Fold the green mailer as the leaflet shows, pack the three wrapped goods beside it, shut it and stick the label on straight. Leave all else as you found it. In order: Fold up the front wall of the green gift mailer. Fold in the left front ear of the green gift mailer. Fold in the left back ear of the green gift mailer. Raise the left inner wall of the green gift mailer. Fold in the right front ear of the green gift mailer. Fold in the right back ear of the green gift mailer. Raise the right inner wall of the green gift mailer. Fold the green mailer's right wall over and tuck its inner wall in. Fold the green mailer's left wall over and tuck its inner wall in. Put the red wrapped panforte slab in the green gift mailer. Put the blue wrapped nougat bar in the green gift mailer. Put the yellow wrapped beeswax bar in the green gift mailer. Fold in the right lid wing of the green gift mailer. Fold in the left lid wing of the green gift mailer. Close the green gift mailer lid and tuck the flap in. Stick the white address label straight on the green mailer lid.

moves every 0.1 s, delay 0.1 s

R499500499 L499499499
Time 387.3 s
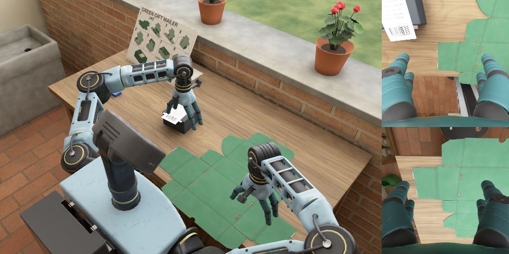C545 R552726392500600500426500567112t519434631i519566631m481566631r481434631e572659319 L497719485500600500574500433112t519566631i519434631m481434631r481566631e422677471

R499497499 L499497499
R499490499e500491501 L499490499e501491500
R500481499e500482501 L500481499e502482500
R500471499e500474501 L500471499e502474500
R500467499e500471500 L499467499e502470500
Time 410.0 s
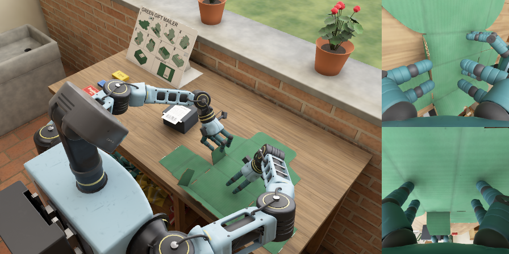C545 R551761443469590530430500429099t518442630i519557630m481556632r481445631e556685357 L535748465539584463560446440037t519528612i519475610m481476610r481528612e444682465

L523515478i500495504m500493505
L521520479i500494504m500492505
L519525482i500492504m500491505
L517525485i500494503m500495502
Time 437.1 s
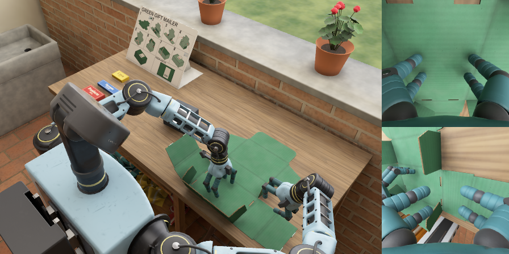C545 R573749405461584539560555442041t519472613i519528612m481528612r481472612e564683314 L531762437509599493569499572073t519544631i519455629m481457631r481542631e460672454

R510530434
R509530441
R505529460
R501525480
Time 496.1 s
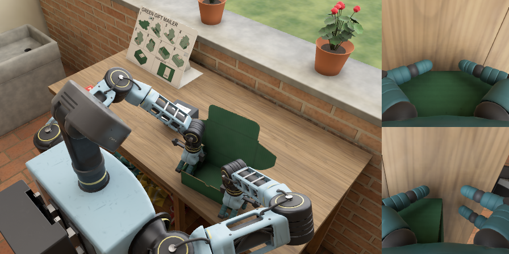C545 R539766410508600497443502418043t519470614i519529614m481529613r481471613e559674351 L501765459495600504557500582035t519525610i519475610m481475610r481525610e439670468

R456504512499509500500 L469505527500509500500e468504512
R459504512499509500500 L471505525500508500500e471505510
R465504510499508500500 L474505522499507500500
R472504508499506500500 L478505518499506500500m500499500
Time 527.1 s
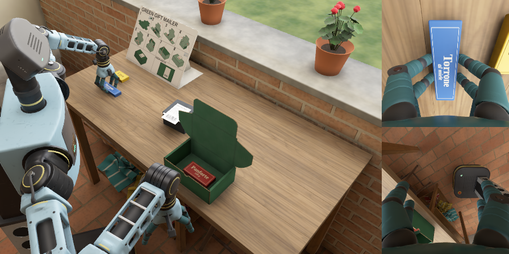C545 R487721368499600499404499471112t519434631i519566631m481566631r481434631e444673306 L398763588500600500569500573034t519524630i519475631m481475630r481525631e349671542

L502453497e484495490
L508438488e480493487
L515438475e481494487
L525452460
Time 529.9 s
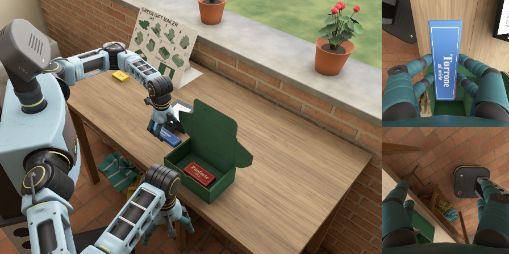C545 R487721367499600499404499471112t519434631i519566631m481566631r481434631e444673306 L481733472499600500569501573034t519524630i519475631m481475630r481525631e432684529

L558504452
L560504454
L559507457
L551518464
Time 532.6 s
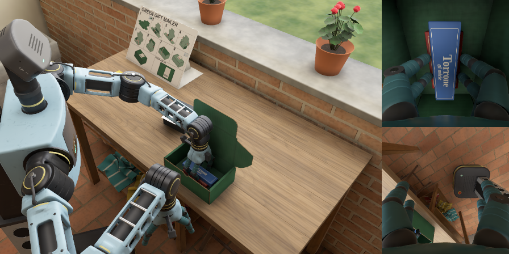C545 R487721367499600499404499471112t519434631i519566631m481566631r481434631e444673306 L511757451500600500569500573046t519531630i519469631m481469631r481531631e448692494

hold
hold
L498476499
L496454500
L489437504
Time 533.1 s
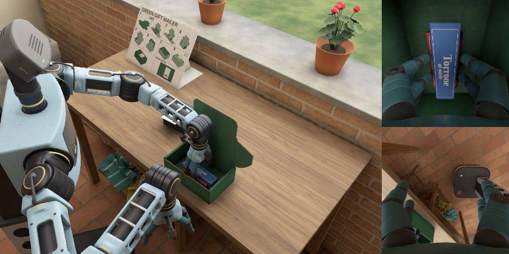C545 R488721367499600499404499471112t519434631i519566631m481566631r481434631e444673306 L511749450500600500569500573046t519531630i519469631m481469631r481531631e448689496

L479438512500499500500
L464452523
L451470534
L442484542
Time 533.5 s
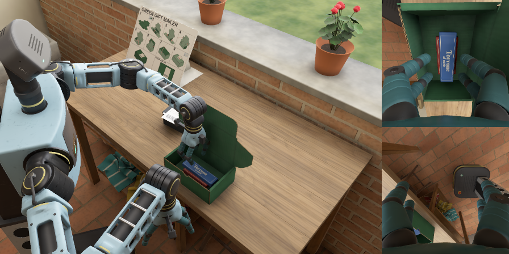C545 R488721367499600499404499471112t519434631i519566631m481566631r481434631e444673306 L502735455501600500568499573046t519531630i519469631m481469631r481531631e446683508

L438492546
L438495549
L440496551
L445497556
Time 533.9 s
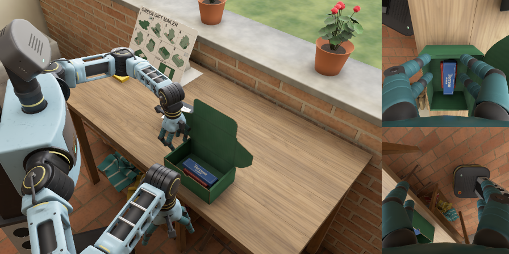C545 R487721367499600499404499471112t519434631i519566631m481566631r481434631e444673306 L484733470502600500568499573046t519531630i519469631m481469631r481531631e433684528

L450498560
L456499565
L460499567e437489538
L462499569e434490532
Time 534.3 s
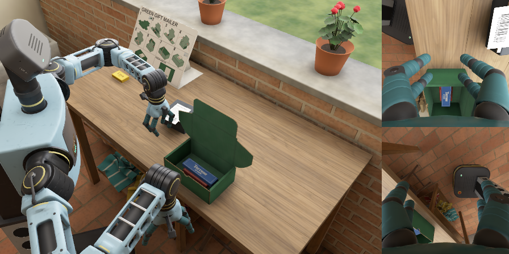C545 R487721367499600499404499471112t519434631i519566631m481566631r481434631e444673306 L470732489501600499568500573046t519531630i519469631m481469631r481531631e414683543

L463499569e433487526
L463499569
L463499569
L463499570501501501500
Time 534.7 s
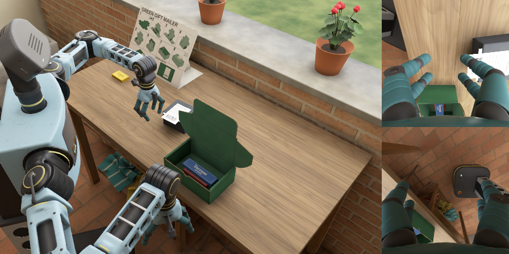C545 R487721367499600499404499471112t519434631i519566631m481566631r481434631e444673306 L457732513501600499568500573046t519531630i519469631m481469631r481531631e393679550

L463499569
L463500569
L464501569t500502500i500499500m500498500r500502500
L464502569
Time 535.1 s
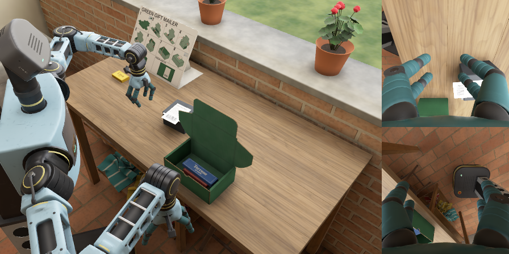C545 R487721368499600499404499471112t519434631i519566631m481566631r481434631e444673306 L446732534501600499569500573047t519532630i519469631m481468631r481532631e373675550

L465504569t500503500i500497500m500497500r500503500
L465506569
L466508569t500503500i500497500m500497500r500503500
L466511569
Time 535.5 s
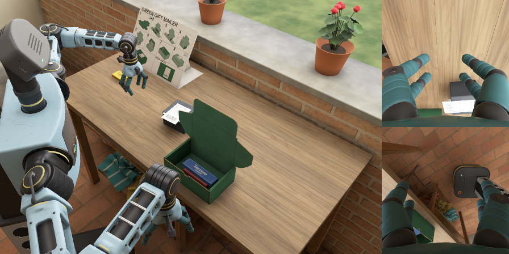C545 R487721368499600499404499471112t519434631i519566631m481566631r481434631e444673306 L437734553500600499569500573052t519534630i519466631m481466631r481534631e361672547

L466512569t500503500i500497500m500497500r500503500
L467514569
L467514568t500503500i500496500m500496500r500503500e495502499
L467514568
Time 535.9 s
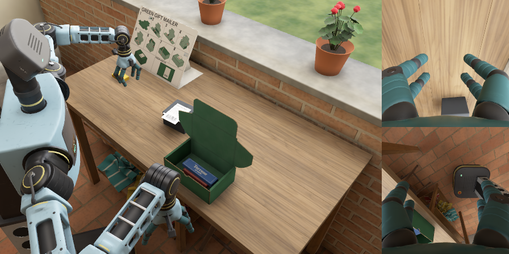C545 R487721368499600499404499471112t519434631i519566631m481566631r481434631e444673306 L427738575500600499569501573058t519537630i519464631m481463631r481537631e357671546

L467514568t500503500i500496500m500496500r500504500
L467514568
L468514568t500503500i500496500m500497500r500504500
L467514568
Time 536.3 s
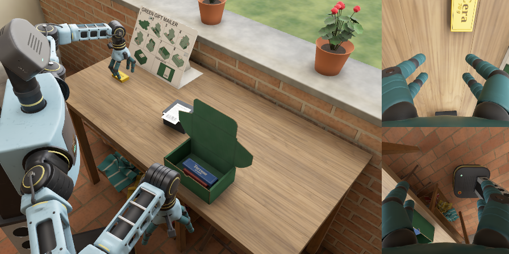C545 R487721368499600499404499471112t519434631i519566631m481566631r481434631e444673306 L417743596500600499569501573065t519540630i519460631m481460631r481540631e360672547

L469514564i500498500
L477510546
L487506526
hold
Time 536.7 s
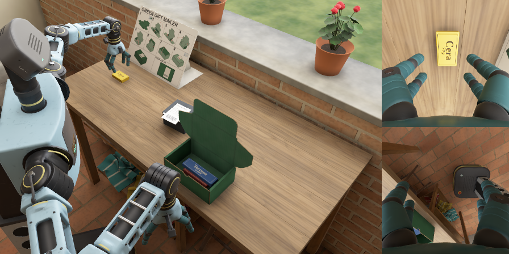C545 R487721368499600499404499471112t519434631i519566631m481566631r481434631e444673306 L409746613500600499569501573068t519542630i519458631m481459631r481542631e369676549

hold
hold
L500499499
hold
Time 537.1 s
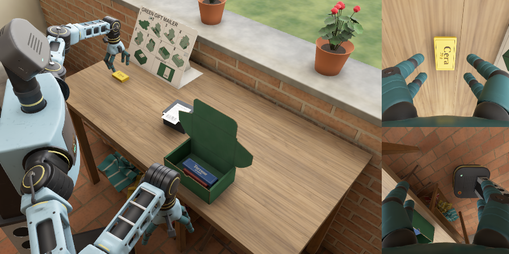C545 R487721368499600499404499471112t519434631i519566631m481566631r481434631e444673306 L409747613500600500569500573068t519542630i519458631m481459631r481542631e369676549

hold
L500499498
L501499498
hold
hold
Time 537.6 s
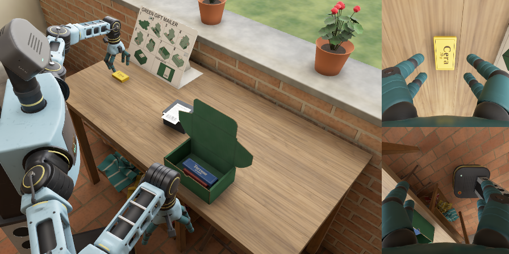C545 R487721368499600499404499471112t519434631i519566631m481566631r481434631e444673306 L409747613500600500569500573068t519542630i519458631m481459631r481542631e369676549

hold
L498519499t500502500i500498500m500497500r500502500
L497537499
L497547500
L498543500
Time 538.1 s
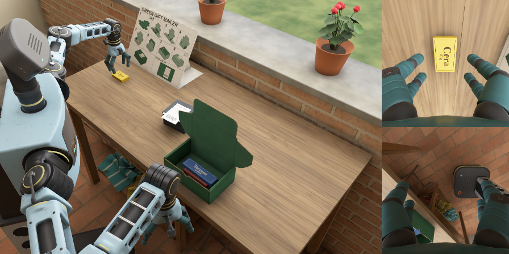C545 R487721368499600499404499471112t519434631i519566631m481566631r481434631e444673306 L409755613500600500569500573071t519543630i519457631m481456631r481543631e372678550

L499529500
hold
hold
Lt500493500i500507500m500507500r500493500
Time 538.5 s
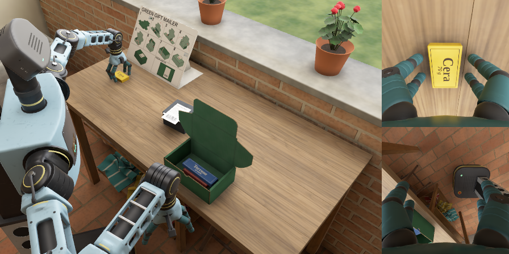C545 R487721368499600499404499471112t519434631i519566631m481566631r481434631e444673306 L409763613500600500569500573071t519543630i519457631m481456631r481543631e375681550

Lt500487500i500513500m500513500r500487500
Lt500487500m500513500
L499499499t500489500i500512500m500512500r500488500
Lt500495500i500509499m500509499r500491499
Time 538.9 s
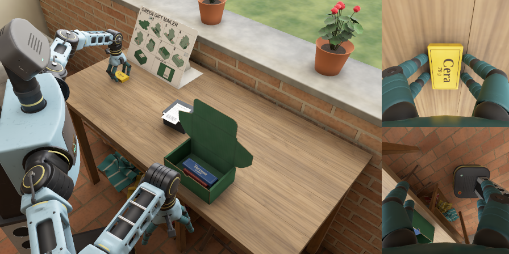C545 R487721368499600499404499471112t519434631i519566631m481566631r481434631e444673306 L409763613500600500569500573048t519531631i519467631m481467631r481533631e375681550

Lt500487497i500521495m500521495r500480495
Lt500478493i500533488m500533488r500468488
Lt500477493i500535487m500534487r500466487
hold
Lm500534487
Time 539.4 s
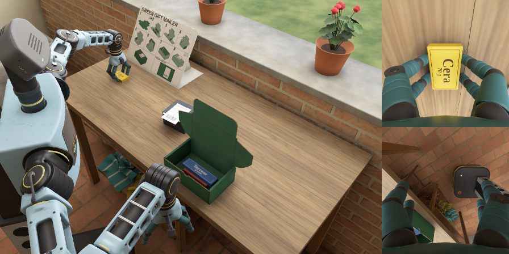C545 R487721368499600499404499471112t519434631i519566631m481566631r481434631e444673306 L408763613500600500569500573044t519529630i519469631m481470631r481529630e375680550

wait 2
L500476499
L501454497
L505439486
L511439473
L518452456
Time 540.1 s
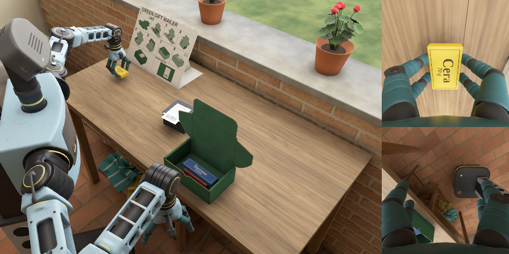C545 R487721368499600499404499471112t519434631i519566631m481566631r481434631e444673306 L409750612500600500569500573044t519529630i519469631m481470631r481529630e367675549

L525467444e470489492
L529479435e475492492
L531485431e481495493
L531487429e487496495
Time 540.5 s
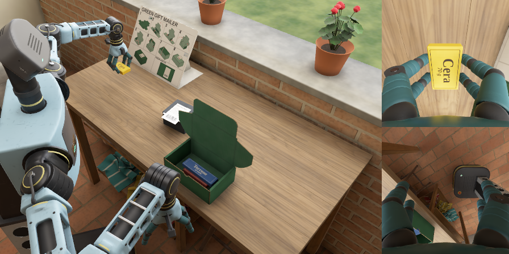C545 R487721368499600499404499471112t519434631i519566631m481566631r481434631e444673306 L419739593500600501569499573044t519529630i519469631m481470631r481529630e358672546

L531488429e492499497
L531489429
L531489429
L531489429
